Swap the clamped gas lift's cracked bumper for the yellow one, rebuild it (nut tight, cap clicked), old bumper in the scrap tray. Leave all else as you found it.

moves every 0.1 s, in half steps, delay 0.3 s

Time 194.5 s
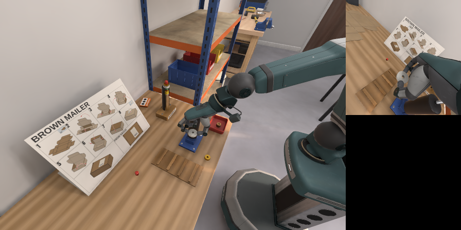C544 R521611350494598483404499527016t517525607i518567608m506544565e638539351

R525482599500520500500
R520492580500516500500
R513498554502510499500
R505502529
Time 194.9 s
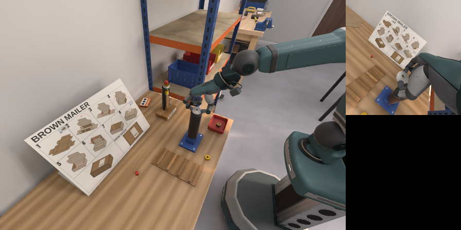C544 R526604370493598484409500541016t517525607i518567608m506544565e643538354

R504502512
hold
hold
R499510503501502502500
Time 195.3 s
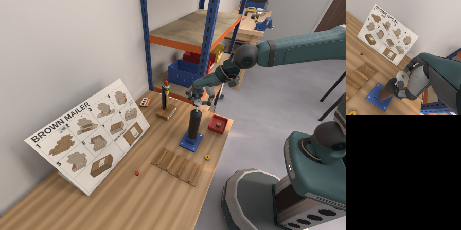C544 R528604377492598485411500545016t517525607i518567608m506544565e644538355

R499522503499502503500
R501528502
R500528500501500502500
R500526500
